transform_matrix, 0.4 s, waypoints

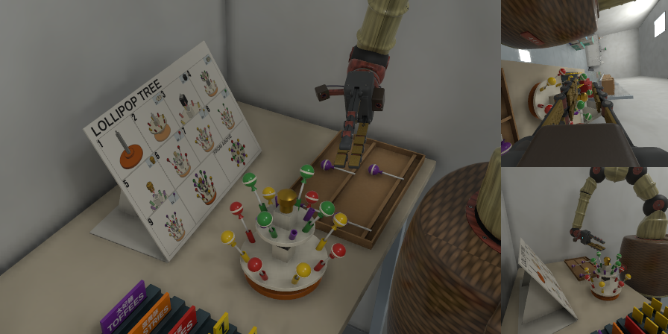R 361 -32 216, -41 89 -20, 4 23 97, 32. Base. Camera -51 712 788, 53 -61 -59, -76 -65 0
matrix: -0.912 0.045 -0.407 0.361 -0.386 0.234 0.892 -0.032 0.135 0.971 -0.197 0.216; gripper: 0.032
base: 0.000 0.000 0.000

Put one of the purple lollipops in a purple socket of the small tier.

matrix: -0.724 -0.242 -0.646 0.386 -0.673 0.039 0.739 -0.064 -0.153 0.970 -0.191 0.206
